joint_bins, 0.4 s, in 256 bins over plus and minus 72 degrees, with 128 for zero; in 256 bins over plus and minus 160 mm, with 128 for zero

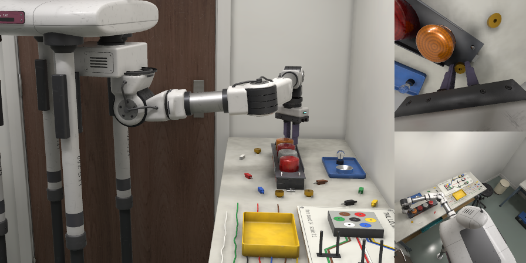R joints -3 95 -88 88 -86 92 -146, 631 412 912, 1 0 -100, -84 55 -1, 23. Torso joints 606. Base. Camera 906 -1405 1389, -31 92 -24, 95 32 0

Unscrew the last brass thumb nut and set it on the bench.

128 128 128 128 128 128 124 89 128 128 128 128
